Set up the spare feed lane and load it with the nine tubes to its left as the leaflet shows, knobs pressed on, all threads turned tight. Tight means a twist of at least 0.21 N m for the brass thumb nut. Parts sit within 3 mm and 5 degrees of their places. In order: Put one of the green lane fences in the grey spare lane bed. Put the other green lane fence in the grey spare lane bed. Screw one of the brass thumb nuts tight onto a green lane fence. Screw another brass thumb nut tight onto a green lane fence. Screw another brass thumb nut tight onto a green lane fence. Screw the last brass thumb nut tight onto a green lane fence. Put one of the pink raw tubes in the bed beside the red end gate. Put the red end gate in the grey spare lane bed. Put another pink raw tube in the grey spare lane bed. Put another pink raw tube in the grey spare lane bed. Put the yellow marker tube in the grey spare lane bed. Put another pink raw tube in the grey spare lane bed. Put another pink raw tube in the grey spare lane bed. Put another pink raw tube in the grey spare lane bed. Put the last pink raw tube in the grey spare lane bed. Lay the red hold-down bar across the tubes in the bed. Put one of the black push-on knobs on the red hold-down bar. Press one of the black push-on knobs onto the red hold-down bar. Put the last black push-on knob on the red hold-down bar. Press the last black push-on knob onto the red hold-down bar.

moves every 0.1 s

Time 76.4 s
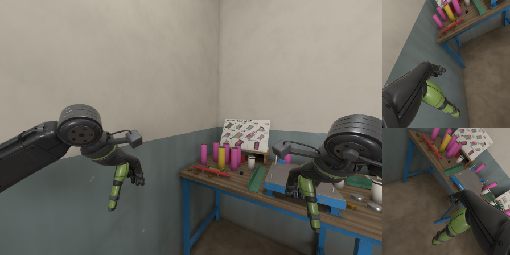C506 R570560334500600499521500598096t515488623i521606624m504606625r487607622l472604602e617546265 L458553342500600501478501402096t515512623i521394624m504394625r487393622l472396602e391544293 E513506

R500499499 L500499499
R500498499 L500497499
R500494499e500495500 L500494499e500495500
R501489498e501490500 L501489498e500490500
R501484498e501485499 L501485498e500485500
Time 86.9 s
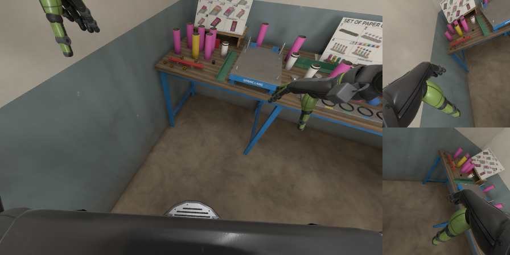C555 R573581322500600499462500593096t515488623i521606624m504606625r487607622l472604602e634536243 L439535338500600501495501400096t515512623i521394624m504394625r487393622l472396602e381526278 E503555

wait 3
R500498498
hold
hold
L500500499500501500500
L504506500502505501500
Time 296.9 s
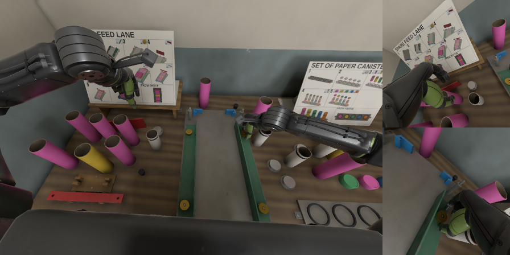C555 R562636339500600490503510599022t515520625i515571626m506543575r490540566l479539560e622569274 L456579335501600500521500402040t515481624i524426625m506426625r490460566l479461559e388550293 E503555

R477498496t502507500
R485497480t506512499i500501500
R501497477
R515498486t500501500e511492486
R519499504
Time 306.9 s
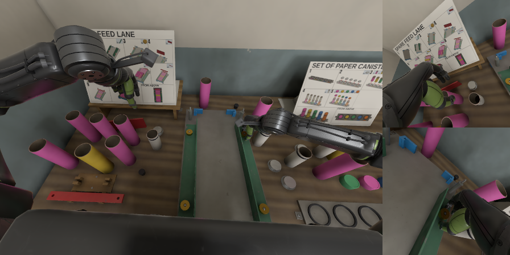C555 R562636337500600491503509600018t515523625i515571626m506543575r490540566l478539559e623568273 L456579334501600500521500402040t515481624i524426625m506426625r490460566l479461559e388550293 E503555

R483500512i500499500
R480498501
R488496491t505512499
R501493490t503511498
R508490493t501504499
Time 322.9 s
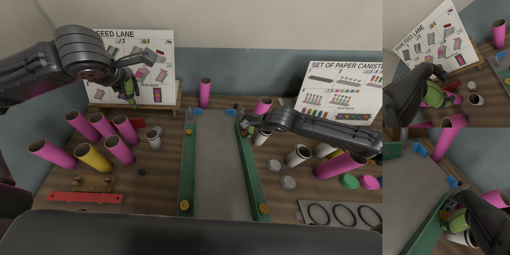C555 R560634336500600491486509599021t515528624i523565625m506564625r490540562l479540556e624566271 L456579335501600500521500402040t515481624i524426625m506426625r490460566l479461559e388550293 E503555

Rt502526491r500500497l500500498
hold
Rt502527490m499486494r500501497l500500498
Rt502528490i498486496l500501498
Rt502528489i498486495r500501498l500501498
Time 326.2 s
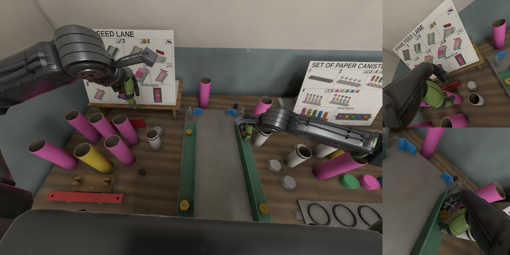C555 R560634336500600490503510599034t514522624i524571625m506572626r490541565l479539559e623568273 L456579335501600500521500402040t515481624i524426625m506426625r490460566l479461559e388550293 E503555

R500499499500488501500
R500499499500491501500r500500501
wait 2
R500499499500500500500
hold
Rt501504500i500496500m501494499
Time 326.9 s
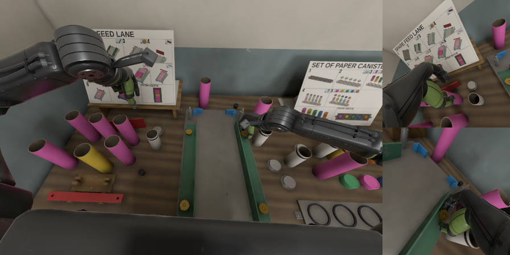C555 R560634337500600491485509599034t514522624i524571625m506572626r490540566l479539559e625566271 L456579335501600500521500402040t515481624i524426625m506426625r490460566l479461559e388550293 E503555

hold
Ri500496500m500495499
Rt500503500i500496500m500495500
Rt500498500i500496500m500501500
Rt500499500i499500500m500501500
Rt501513497i499495498m500494497r500500499l500500499
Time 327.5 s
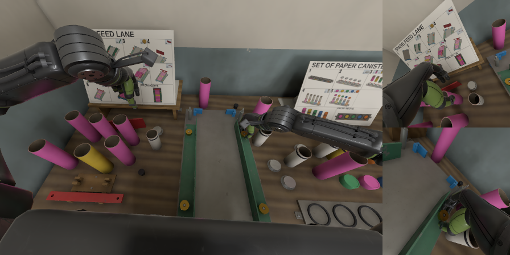C555 R560634337500600491486509599027t515524624i524566625m506567625r490540566l479539559e625566271 L456579335501600500521500402040t515481624i524426625m506426625r490460566l479461559e388550293 E503555

Rt502524493i498489497m499488496r500500497l500500497
Rt501516496i499492498m499492498l501500497
Rt501518495i499491497m500492497r500500497
Rt502521493i499489496m500490496r500500497l501501498
Rt502523492i498488496l500500498
Rt502524492i498488496m500488495r500500497l500500498
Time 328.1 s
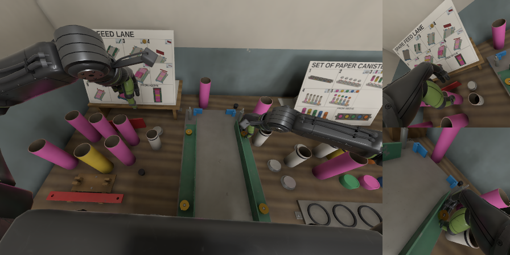C555 R560634336500600491486509599021t516528624i524564625m506564625r490540561l479540555e624566271 L456579335501600500521500402040t515481624i524426625m506426625r490460566l479461559e388550293 E503555

Rl500500498
Rr500501497l500501498
Rt502526491i498487496m499488495l500501498
Rt502529489i498485495m499486494r500501498l500501498
R499499499500501500500t503534486i497482494m499484493
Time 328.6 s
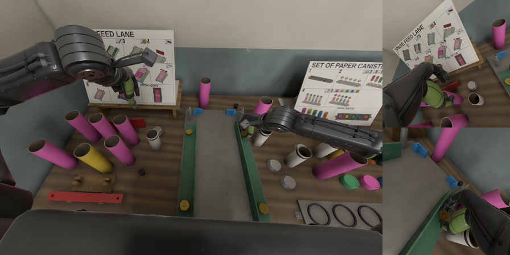C555 R560634337500600491486509599021t516528624i524564625m506564625r490541558l479541552e624566271 L456579335501600500521500402040t515481624i524426625m506426625r490460566l479461559e388550293 E503555

R499499499500507499500t502527490i497486496m499487495r500501498l500501499
R499499499500513499500
R500499499500516499500t502524492i498488496m500488495r499501499
R501499499500517498500t504525491i498487496m500487495r499501500
R501499499500517498500t507529489i498486495m500485494
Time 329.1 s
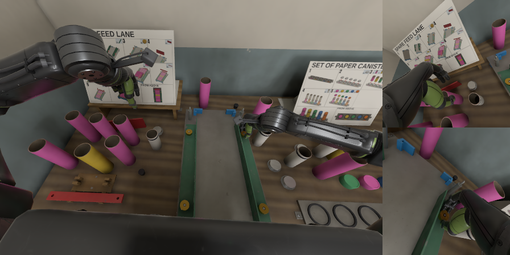C555 R560634336499600491508509599021t511528623i524564625m506565625r490542556l478542551e622569274 L456579335501600500521500402040t515481624i524426625m506426625r490460566l479461559e388550293 E503555

R501499499500516498500t509532487i498484494m499483492
R501499498500510499500t510533486i497484494m499482492
Rt511533486
Rt513533486
hold
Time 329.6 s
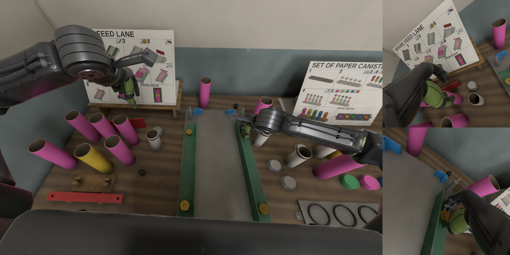C555 R560634336499600491523509597020t509529623i524563625m507565625r490543556l478542551e620570276 L456579334501600500521500402040t515481624i524426625m506426625r490460566l479461559e388550292 E503555

R500499499500500500500
hold
Rt515533486i497484494m498481491
hold
Rt513529489i497486495m499484493 Lt500496500i500504500m500503500
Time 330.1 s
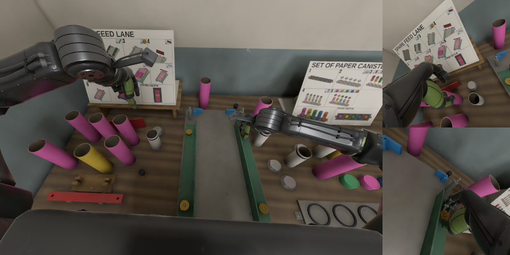C555 R560634336499600491522509597020t511529623i525563625m505564625r490543556l478542551e620570276 L456579334501600500521500402040t515481624i524426625m506426625r490460566l479461559e388550293 E503555

R501499499t505513497i498494499m501493498 L499501501500504501500t500495500i500505500m500504500
Rt498500500i500501500m501501500 L497503503500509501500m500504500
R501499498500501499500t498498500i500503500m501503500 L495505504500514502500t500494499i500503499
R501498498t499496500i500504500m500505500 L493507506499517503500t500499500i500501500
R501487500t502486500i500514500m500514500r500500503l500499503 L493507507499519503500t500495499i500503499m500502499r500500499
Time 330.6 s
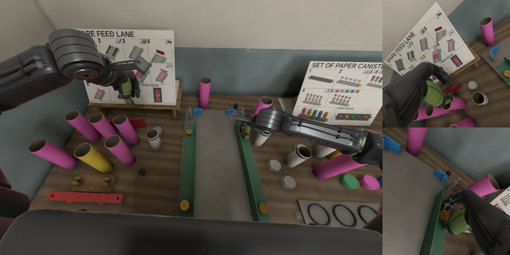C555 R560634336500600491523509597026t510526624i525567625m506568625r490543556l478542551e620570276 L454581337497600499502499400029t515474624i524432625m506430625r490460566l479461559e384552288 E503555

R500473502t504476500i499527499m500524499r500499504 L493506507499519502500t500501500i500499500m500501500r499500500
R493464503500498505500t504476500i499527499m500523499r501497504l501498506 L491505507499519502500
R483460504499495510500i499515500m500514500r500499505l500499503 L491505507499519502500r500500501
R470464505500493514500r500499505l500500503 L491504507499519502500
R458472506500493516500t501498500r500501503l500500502e494494512 L490503506499519502500
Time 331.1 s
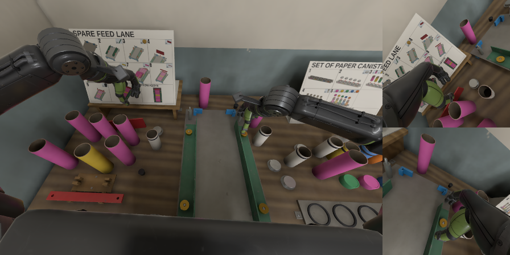C555 R553616339488599491516511598082t514499624i524596625m506595625r490540563l478540557e621565278 L449584342492600499466496406029t515475624i524431625m506431625r490460566l478461559e380554282 E503555

R452479506500493516500r500500502 L489502506499519501500
R450483506500493516500l501500501 L489502507498519501500
R449487505501493515500r500500501l501500501 L489501506498519502500
R449489505501494514500r500500501 L489500505499519502500
R449491504500494514500l500499501 L489500504498519502500
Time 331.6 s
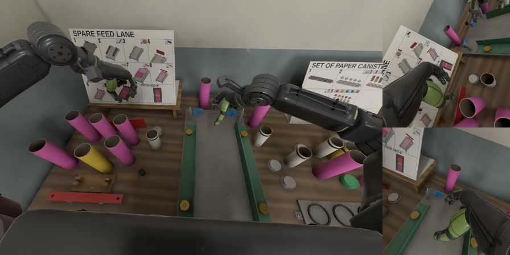C555 R521607342460591487498513599082t515498624i524596626m506595625r490540566l479540559e612568288 L442586346488599499433491426029t515475624i524431625m506431625r490460566l478461559e378554278 E503555

R448493504500493513500e475510520 L488499504498519502500
R447496504501493513500e473511519 L488499503498519502500
R447497504501493513500e470514518 L488499502498519502500
R448499504500493513500e469516516 L489499501499520502500
R448500504500492514500e468516514 L489498500499520502500
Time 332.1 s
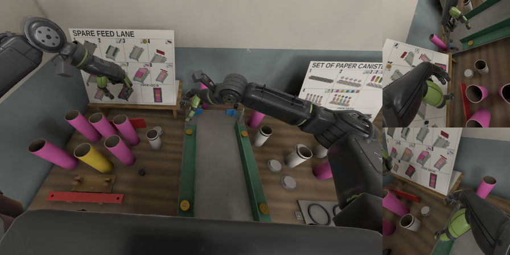C555 R494605344443580480483512598082t515498624i524596626m506595625r490540566l478539560e597574298 L436586347485599500413487452029t515475624i524431625m506431625r490460566l478461559e379554279 E503555

R448501504500491514500 L489498499499519502500
R448502504500491515500 L489499499499519502500
R448502504500490515500 L489500499499519503500
R448504502500490515500 L488499498499519503500e503497505
R448507500500490515500 L488499498500519502500
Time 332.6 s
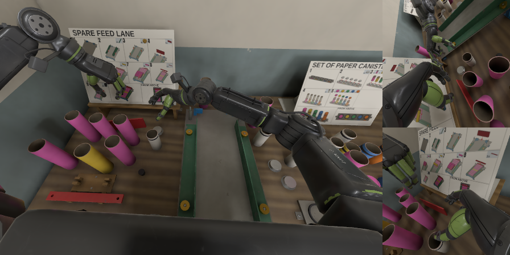C555 R461606346428560466460505592082t515498624i524596626m506595625r490540566l478539560e576583303 L428586347481598506402482490029t515475624i524431625m506431625r490460566l478461559e380554282 E503555

R449510496500491514500 L487499497500519502500
R459512493500494510500 L487499496500519503500
R472513490500498505500e474510496 L487499497500519503500
R486509492 L486499497501519503500
R497503496501500501500 L485500497501519502500
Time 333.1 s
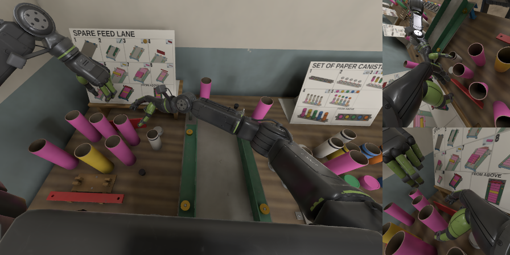C555 R445611343424550460453500588082t515498624i524596626m506595625r490540566l478539560e560590302 L421586347480597513405478522029t515475624i524431625m506431625r490460566l478461559e382554283 E503555

R501500498 L482500497501519502500
L481500497502519503500
L479500498502519503500
R501499499 L479499499502519502500
L480498499502519502500
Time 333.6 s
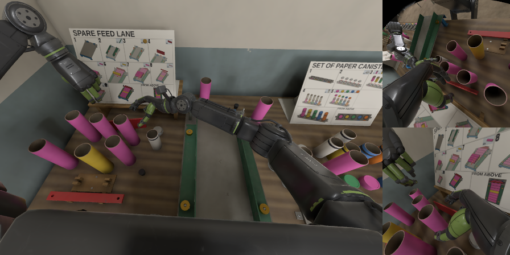C555 R445612343423550460453499588082t515498624i524596626m506595625r490540566l478539560e560591302 L409587347484596524422472556029t515475624i524431625m506431625r490460566l478461559e382554283 E503555

L482498499502519503500
L484498499501519503500e501491503
L485497499501519503500e501489503
Re498500500 L485496499501519503500e502489503
Re499500500 L487496499500519503500e502488503
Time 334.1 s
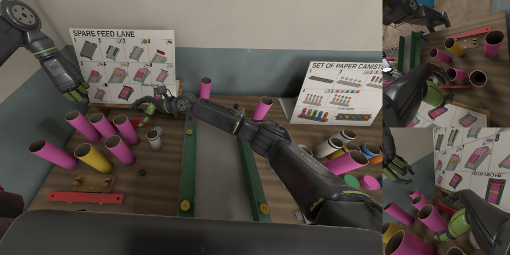C555 R445612343423550460453499588082t515498624i524596626m506595625r490540566l478539560e560591302 L401586347488594531446468578029t515475624i524431625m506431625r490460566l478461559e382550284 E503555

L488495499500519503500e502486502
L490495500500519503500e502486501
L490496500500518503500e503489504
L491496499500518503500e502492502
L493496498500516503500e502493503
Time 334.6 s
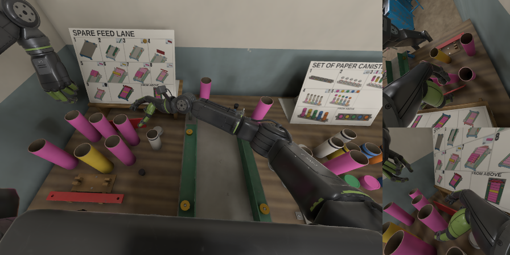C555 R445612343423550460453499588082t515498624i524596626m506595625r490540566l478539560e560591302 L394585348495594534478466591029t515475624i524431625m506431625r490460566l478461559e382543284 E503555

L495495499500512503500e502493502
L498497499500507502500
L500498499
hold
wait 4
R502498498 L502498498
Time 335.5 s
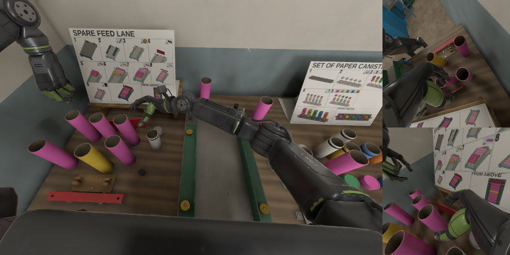C555 R445612343423550460453499588082t515498624i524596626m506595625r490540566l478539560e560591302 L393584348496594534490465593029t515475624i524431625m506431625r490460566l478461559e382541284 E503555

hold
L502498499
hold
hold
R493503494t500507501i500496500m500495500
R484509489
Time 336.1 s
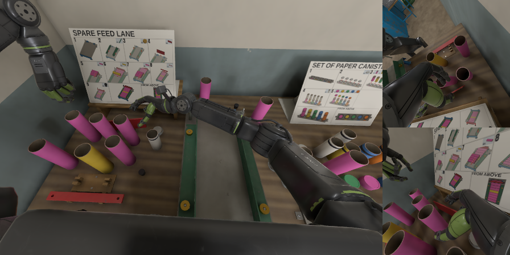C555 R444612342424550460453499588080t515499624i524595626m506594625r490540566l478539560e559591302 L393584348496594534490465593029t515475624i524431625m506431625r490460566l478461559e382541284 E503555

R480513486t500506500i500496500m500495500
R480513487i500496500m500495500e482500499
R481511487500500500500t500503500i500496500m500495500e484495502
R484509489t500504500i500496500m500495500e486493503
R491506493t500504500i500496500m500495500
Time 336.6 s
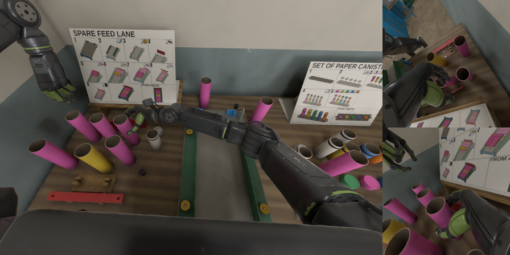C555 R433620335424550459453499588064t515507625i524588626m506586626r490540566l478539560e551591301 L393584348496594534490465593029t515475624i524431625m506431625r490460566l478461559e383541284 E503555

Rt500504500i500496500m500495500
Rt500504500i500496500m500495500
Rt500504500i500495500m500495500
Rt500504500i500495500m500495500
Rt500499500i500495500m500499500
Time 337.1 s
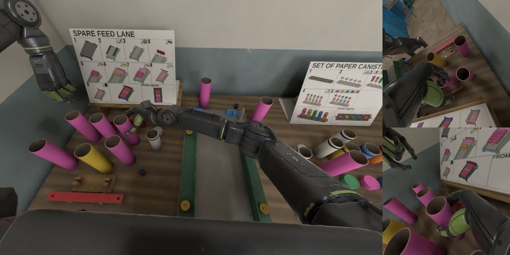C555 R432620335424550459453499588052t515512625i524580626m506579626r490540566l478539560e551591301 L393584348496594534490465593029t515475624i524431625m506431625r490460566l478461559e383541284 E503555

Ri500495500
Ri500495500
Ri500495500
Rt500507499i500498499m500496499r500500499
Rt501515499i499496499m500493498r500500497l501501498
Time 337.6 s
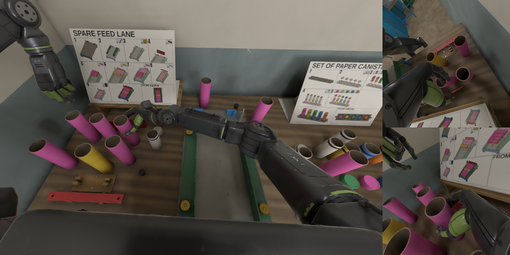C555 R432620335424550459453499588051t515511624i524576626m506578625r490540566l478539560e551591301 L393584348496594534490465593029t515475624i524431625m506431625r490460566l478461559e383541284 E503555

Rt501520498i499493499m500492498
Rt501518498i499492499r500500497l501500497
Rt501518498i499490499m500490498r500500497l501500497
Rr500500497
Rt501518497r500500497l500500498
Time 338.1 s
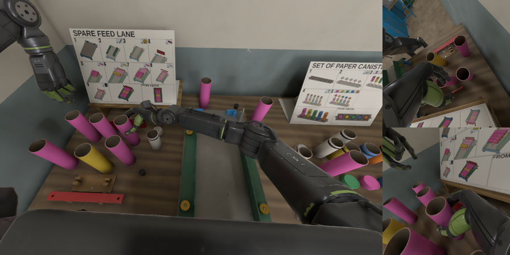C555 R432620335424550459453499588047t515513625i524575626m507577625r490540561l479540555e551591301 L393584348496594534490465593029t515475624i524431625m506431625r490460566l478461559e383541284 E503555

Rr500500497l500500498
R501496498
R501484498r500501498l500501498e502484509
R503469498e506474515 L502501499
R508456498500500499500 L506511504
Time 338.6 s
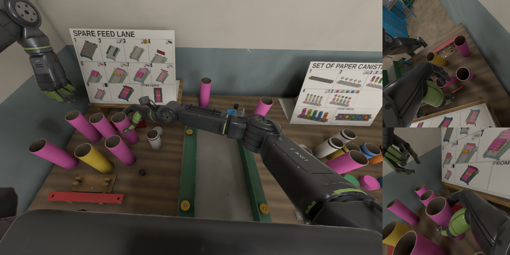C555 R432616335424550459453499588047t515513624i524575626m507577625r490541558l479540553e553585305 L393584348496594534490465593029t515475624i524431625m506431625r490460566l478461559e383542284 E503555

R514450496500500498500r499501499l500501499 L512521510
R523449495501500497500 L520529517503498499500
R532454493501500496500 L528530521506496499500
R539461491501500496500r500501499l500501499e535474505 L539519519510494498500
R545468490502500495500e539477501 L547509512512494497500
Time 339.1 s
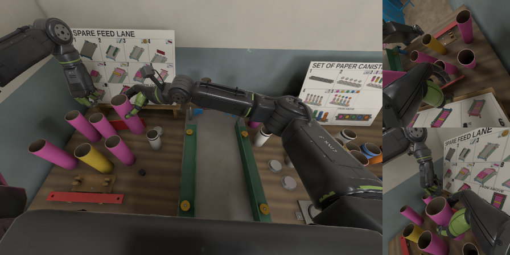C555 R446590333426555461454501589047t515513624i524575626m507577625r490542557l478542551e568571309 L406598358496591541484458590029t515475624i524431625m506431625r490460566l478461559e387546290 E503555

R550475489502500493500e540484496 L548511499
R552481489502500492500e541486492 L542522489500500500500
R553486490502500492500e542483489 L526535489493504501500
R553490491502500492500e542483486 L511544493489507502500
R554494491502500491500e540484483 L502540497491507501500
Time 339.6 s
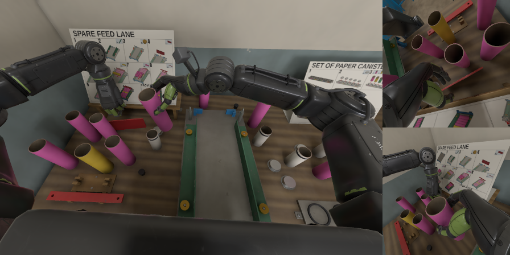C555 R474581329434567465456503590047t515513624i524575626m507577625r490542556l478542551e590562305 L422613356496592539486461591029t515475624i524431625m506431625r490460566l478461559e391552295 E503555

R554495491503500490500e539484480 L499529498496504501500
R555495490504500489500e538485477 L499514498499501500500
R555498491505500488500e536485475
R555500493506500486500e533485474
R554501494506500485500e528485474 L501498498
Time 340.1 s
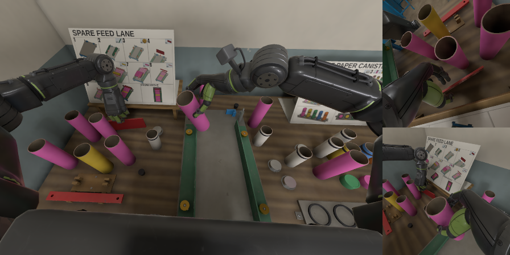C555 R504580325449582473458504591047t515513624i524575626m507577625r490542556l478542551e611554292 L422621355497594535489465593029t515475624i524431625m506431625r490460566l478461559e393555297 E503555

R554500495507500484500
R554501496508500483500
R554500495508500484500
R553498494508500485500
R553497494507500486500
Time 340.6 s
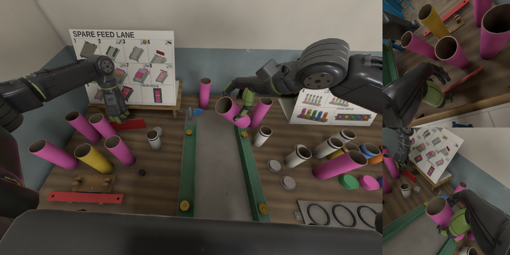C555 R534581324475596487461502592047t515513624i524575626m507577625r490542556l478542551e624549275 L422622355497594535489465593029t515475624i524431625m506431625r490460566l478461559e393556297 E503555

R554497494506500487500
R554497494505500489500
R553496495505501490500
R553496495504501491500
R551496494503500493500
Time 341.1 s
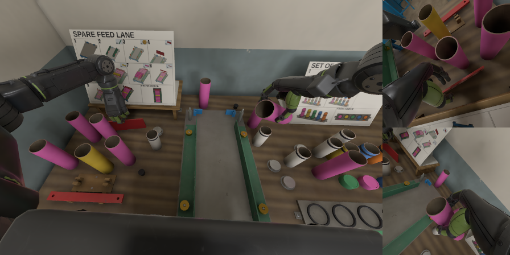C555 R564580322495600497462501592047t515513624i524575626m507577625r490542556l478542551e633548253 L422622355497594535489465593029t515475624i524431625m506431625r490460566l478461559e392556297 E503555

R542496495503500495500
R530497497502500497500
R516498498
R505499499500500499500
hold
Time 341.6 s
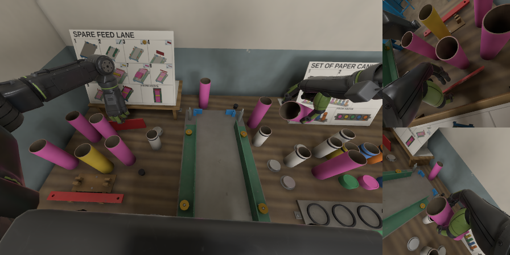C555 R578579321500600500462500592047t515513624i524575626m507577625r490542556l478542551e635549241 L422622356497594535489465593029t515475624i524431625m506431625r490460566l478461559e392556297 E503555

hold
R499498499
hold
R499498499 L499499499
R498498500 L498499500
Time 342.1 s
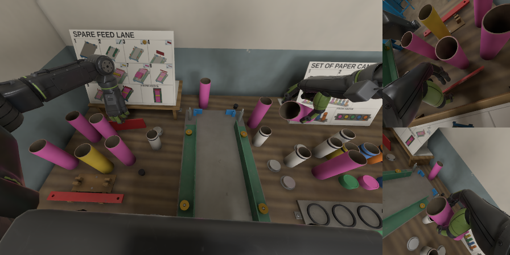C555 R578579321500600500462500592047t515513624i524575626m507577625r490542556l478542551e635549242 L422622356497594535489465593029t515475624i524431625m506431625r490460566l478461559e392556297 E503555

hold
R499499499
hold
hold
L502508497t500496500i500504500m500504500
L503518497500501500500
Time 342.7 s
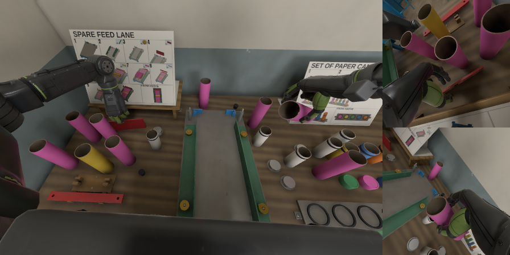C555 R578579321500600500462500592047t515513624i524575626m507577625r490542556l478542551e635549242 L422623356497594535489465593028t515474624i524432625m506432625r490460566l478461559e393556297 E503555

L502523498i500504500m500504500
L500523498t500497500i500504500m500504500
L500520498i500504500m500504500
L500516499t500497500i500504500m500504500
L499509499t500497500i500504500m500504500
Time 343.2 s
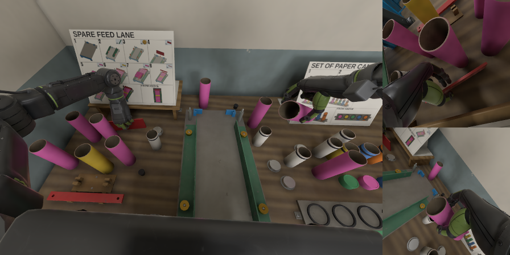C555 R578579321500600500462500592047t515513624i524575626m507577625r490542556l478542551e635549242 L423635355497594535490465593016t515470624i524439625m506439625r490460566l478461559e395562298 E503555

Lt500497500i500504500m501504500
Lt499497500i500504500m501504500
Lt499497500i500504500m500504500
L500499499t500497500i500504500m500505500
Lt500501500i500505500m500505500
